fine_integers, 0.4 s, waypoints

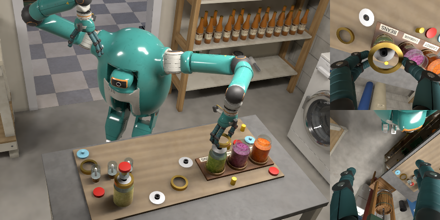R 281 -114 399, 0 0 -100, 0 100 0, 126, tips 0 -75 146, 12 74 147, -12 74 147. L 359 566 202, 0 0 -100, -84 54 0, 65, tips 0 43 145, 12 -39 146, -12 -38 146. Base. Camera 1559 623 1259, -75 -20 -63, -34 94 10
28109,-11430,39853,9,31394,22,12610,0,-7490,14558,1152,7364,14674,-1151,7364,14674,35906,56646,20173,15116,-27506,27,6479,0,4324,14502,1152,-3949,14641,-1151,-3781,14650,0,0,0

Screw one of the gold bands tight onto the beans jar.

28182,-11415,39797,12,31387,-11,12610,0,-7487,14559,1151,7361,14675,-1152,7361,14675,36094,56713,19773,15119,-27498,22,4994,0,800,13628,1151,-1153,14044,-1151,-994,14046,15,-11,-1
